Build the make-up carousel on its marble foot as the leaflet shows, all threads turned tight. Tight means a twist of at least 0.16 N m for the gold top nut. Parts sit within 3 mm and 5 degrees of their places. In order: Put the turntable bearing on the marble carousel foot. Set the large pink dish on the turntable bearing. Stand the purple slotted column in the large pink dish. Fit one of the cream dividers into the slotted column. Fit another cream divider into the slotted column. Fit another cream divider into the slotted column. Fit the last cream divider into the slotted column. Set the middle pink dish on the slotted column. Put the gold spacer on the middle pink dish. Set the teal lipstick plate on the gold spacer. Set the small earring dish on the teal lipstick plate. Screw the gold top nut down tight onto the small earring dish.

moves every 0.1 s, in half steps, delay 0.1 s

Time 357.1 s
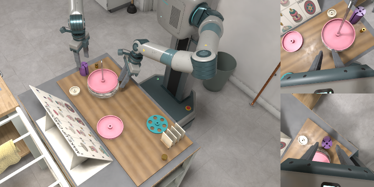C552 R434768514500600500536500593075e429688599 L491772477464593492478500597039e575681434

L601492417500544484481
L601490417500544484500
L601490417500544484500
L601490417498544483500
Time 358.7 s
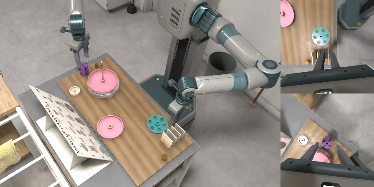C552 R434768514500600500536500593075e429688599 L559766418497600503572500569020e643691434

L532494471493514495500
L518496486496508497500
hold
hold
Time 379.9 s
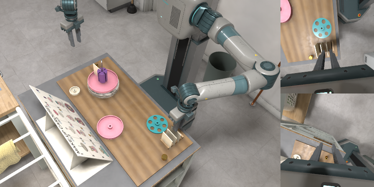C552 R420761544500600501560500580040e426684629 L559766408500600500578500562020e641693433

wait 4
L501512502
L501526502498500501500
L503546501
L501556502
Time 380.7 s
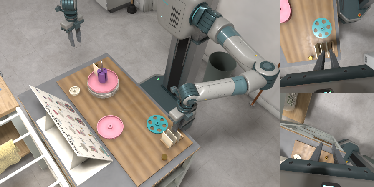C552 R420761544500600501560500580040e426684629 L559768408500600500578500562020e641693433

L502550504
L502536504
L501518502
L501508502
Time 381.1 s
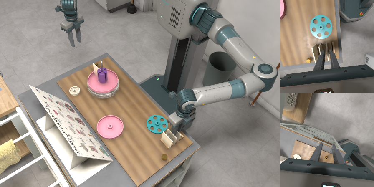C552 R420761544500600501560500580040e426684629 L559777408500600500578500562020e640696433

L501502502
hold
L499498503500500500480
hold
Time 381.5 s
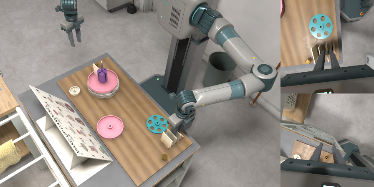C552 R420761544500600501560500580040e426684629 L560778408500600500578500562020e640696433

hold
hold
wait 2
L502484504
L502472504e496484500
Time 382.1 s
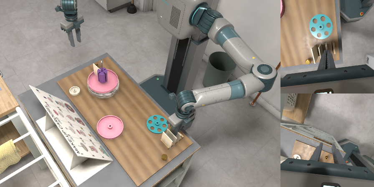C552 R420761544500600501560500580040e426684629 L559778408500600500578500562003e640696433

L500462504e496484500
L497460506
L483464516500494500500
L467466524500486500500
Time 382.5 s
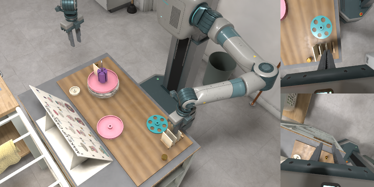C552 R420761544500600501560500580040e426684629 L559773408500600500578500562003e641694433

L448470539500476500500
L430470551500468500500
L416470563500462500500e424466484
L406470570500458500500e410462484
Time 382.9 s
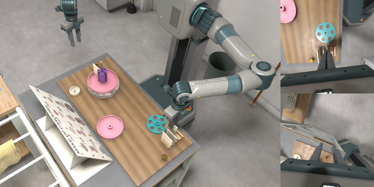C552 R420761544500600501560500580040e426684629 L552768414500600500570500571003e635691432

L402468572500454500500e405462487
L401470573503454501500e398462491
L401470573503454501500
L400468571501454502500
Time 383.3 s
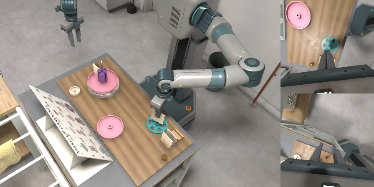C552 R420761544500600501560500580040e426684629 L535763425500600500549500587003e619685429

L401468573500454500500
L401468573500454500500e392464510
L401470573501454502500e389464516
L400470571501454502500e389466521
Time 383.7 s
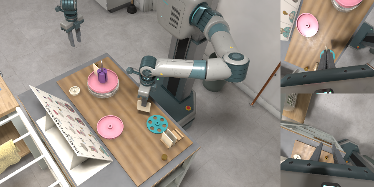C552 R420761544500600501560500580040e426684629 L518758437501600500523500597003e601679430

L401470573501454502500e389470525
L402468572500454500500e390468531
L402470572500456500500e386472538
L402470572501456502500e391472542
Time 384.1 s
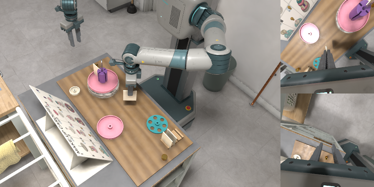C552 R420761544500600501560500580040e426684629 L500753449500600500496500600003e583672434

L400470571499454503500
L402468570499454503500
L402468570499454503500
L402470570501456502500e395486563
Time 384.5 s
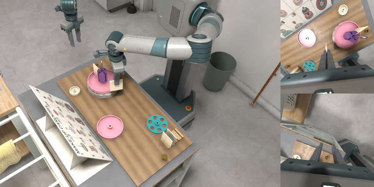C552 R420761544500600501560500580040e426684629 L483748462500600500469500595003e564667442

L403472570501456502500e398484568
L409472567500458500500
L421474560498462501500
L434478551499468503500
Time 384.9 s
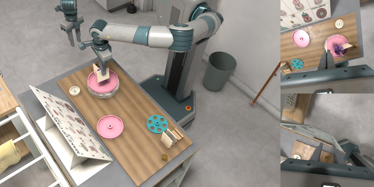C552 R420761544500600501560500580040e426684629 L465744473501600500445500583003e547664453

L455484535499478503500
L471488522501486502500
hold
L497496504501496502500
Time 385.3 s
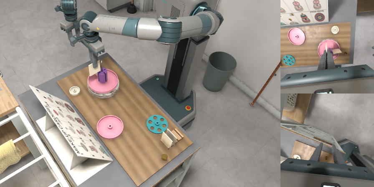C552 R420762545500600500560500580040e426684629 L455741481500600500432500574003e538663461

hold
hold
hold
hold
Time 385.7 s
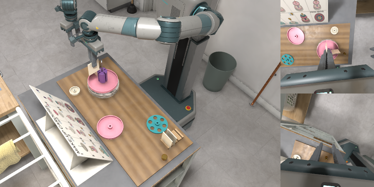C552 R420761545500600500560500580040e426684629 L455740481499600500431500572003e538663461

hold
L505500497
hold
L505500497
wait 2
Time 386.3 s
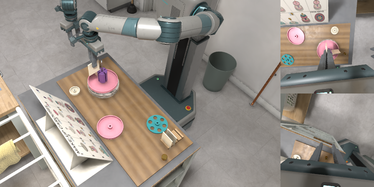C552 R420761545500600500560500580040e426684629 L455741481499600500431500572003e538663461

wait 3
L504504500
L504510500499500498500
L504518500
L503522501
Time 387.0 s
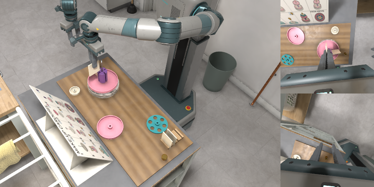C552 R420761545500600500560500580040e426684629 L455742481500600500431500572003e538663461

L503524501e492514502
L503526501e494514501
L504532500e492520498
L504544500e491524496
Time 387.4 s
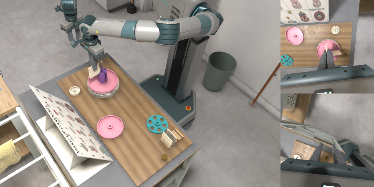C552 R420762545500600500560500580040e426684629 L455747481500600500431501572003e537665461

L504566500
L505580502
L506580503
L505564502
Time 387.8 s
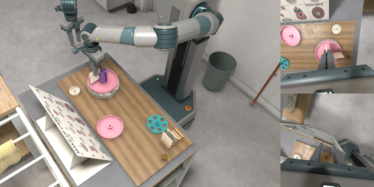C552 R420761545500600500560500580040e426684629 L455758481501600500431501572003e536670460

L505544502501500502500
L504528500
L504514500
hold
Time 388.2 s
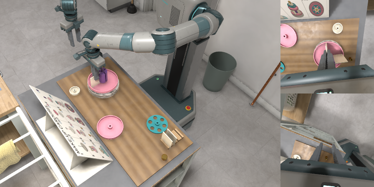C552 R420761545500600500560500580040e426684629 L456766481500600500431500572003e535675458

hold
hold
L503498501500500500517
hold
hold
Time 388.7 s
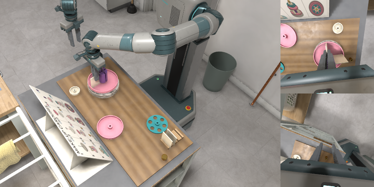C552 R420761545500600500560500580040e426684629 L456767481500600500431500572019e535676458

hold
L503494501
L503486501
L501470497e498486508
L499448494
